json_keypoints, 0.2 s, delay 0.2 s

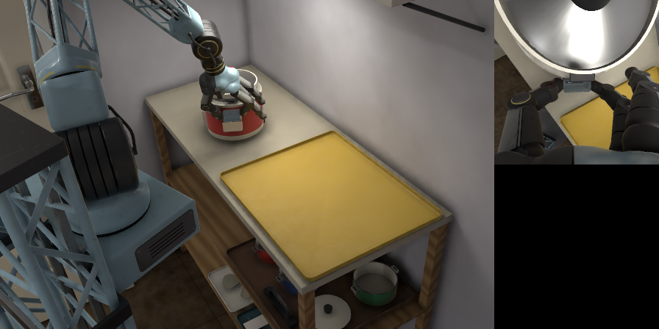R 666 274 130, 28 7 -96, 63 -76 13, 45, tips 0 -35 176, 30 94 176, 0 33 177, -30 95 176. Camera -299 -736 949, 57 57 -59, 66 -75 -8
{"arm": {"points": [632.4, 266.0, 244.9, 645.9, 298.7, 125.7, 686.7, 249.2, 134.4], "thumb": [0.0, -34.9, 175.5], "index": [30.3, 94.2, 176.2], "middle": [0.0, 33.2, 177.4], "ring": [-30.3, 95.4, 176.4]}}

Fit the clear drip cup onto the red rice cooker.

{"arm": {"points": [632.3, 266.2, 241.5, 650.1, 293.7, 123.2, 682.4, 254.6, 130.1], "thumb": [0.0, -33.8, 175.0], "index": [30.3, 94.2, 176.3], "middle": [0.0, 31.4, 176.9], "ring": [-30.3, 95.3, 176.5]}}
